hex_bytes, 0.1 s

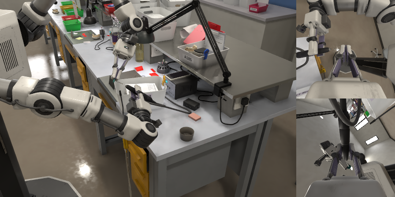R -55 507 888, -17 -19 97, -68 74 2, 20. L -123 437 883, -27 64 -72, -88 -46 -8, 1. Camera 738, -1 52 85, 100 1 0

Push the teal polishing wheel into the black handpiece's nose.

7F6802802800800800FFF7FF80B800800800800FFF
